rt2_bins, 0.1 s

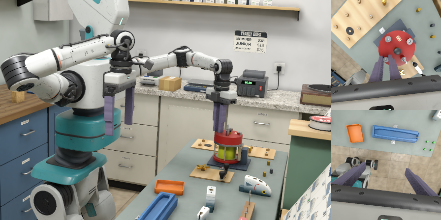R 320 -340 271, 0 0 -100, 0 -100 0, 128. L 505 246 141, 0 0 -100, 87 -49 0, 17. Base. Camera 877 -1585 654, -31 92 -23, 94 33 5

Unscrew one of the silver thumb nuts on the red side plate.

0 128 128 128 128 128 128 0 128 128 128 128 128 173 238 128 128 128
